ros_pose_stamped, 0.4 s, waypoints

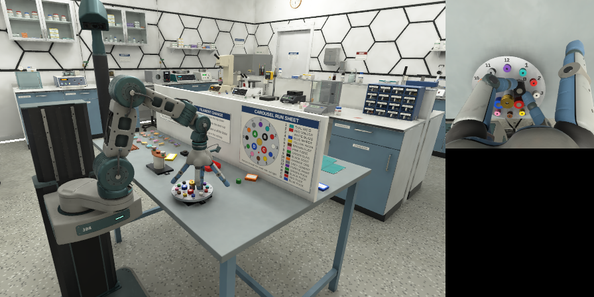R 235 413 910, 1 0 -100, 71 -70 1, 20, tips 0 -19 157, 114 0 147, 0 19 157, -113 0 147. Base. Camera 1041 -139 1407, -73 60 -33, 64 77 2
pose: {position: {x: 0.2354, y: 0.4127, z: 0.9097}, orientation: {x: 0.923, y: 0.385, z: 0.002, w: 0.002}}
gripper: {position: 0.0198}
thumb: {thumb_x: 0.0000, thumb_y: -0.0194, thumb_z: 0.1570}
index: {index_x: 0.1138, index_y: 0.0000, index_z: 0.1469}
middle: {middle_x: 0.0000, middle_y: 0.0194, middle_z: 0.1568}
ring: {ring_x: -0.1132, ring_y: 0.0000, ring_z: 0.1473}
base: {forward: 0.0000, left: 0.0000, turn_left: 0.000}

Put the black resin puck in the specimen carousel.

pose: {position: {x: 0.2338, y: 0.4147, z: 0.9049}, orientation: {x: 0.921, y: 0.389, z: 0.002, w: 0.000}}
gripper: {position: 0.0054}
thumb: {thumb_x: 0.0000, thumb_y: -0.0122, thumb_z: 0.1539}
index: {index_x: 0.1143, index_y: 0.0000, index_z: 0.1469}
middle: {middle_x: 0.0000, middle_y: 0.0084, middle_z: 0.1518}
ring: {ring_x: -0.1130, ring_y: 0.0000, ring_z: 0.1472}
base: {forward: -0.0001, left: 0.0000, turn_left: -0.001}
